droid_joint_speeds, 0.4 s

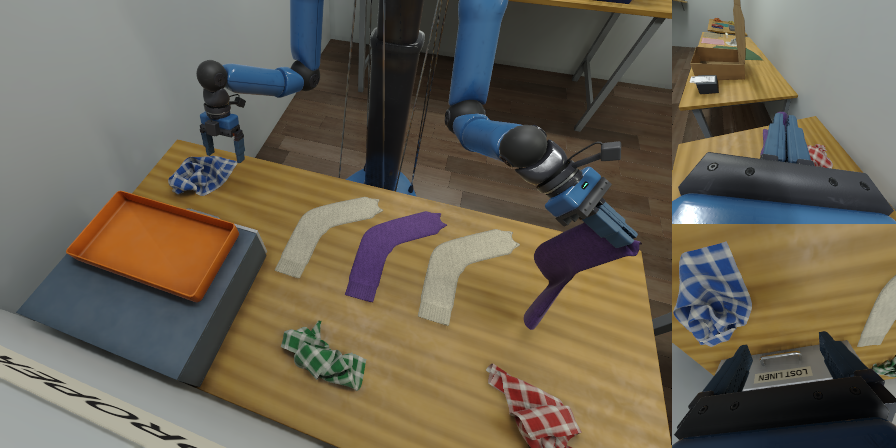R joints 28 2 119 9 -105 -25, 452 -376 174, 31 0 -95, 0 100 0, 94. L joints 19 19 108 -46 -68 -143, 580 548 380, 43 86 -29, 89 -45 0, 6. Torso joints 750. Base. Camera 1004 201 885, -50 -21 -84, -33 94 -4

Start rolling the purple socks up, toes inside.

[0.00, 0.00, 0.00, 0.00, 0.00, 0.00, 0.00, 0.00, 0.00, 0.00, 0.00, 0.00, 0.00, 0.97, 0.000, 0.000, 0.000, 0.000]
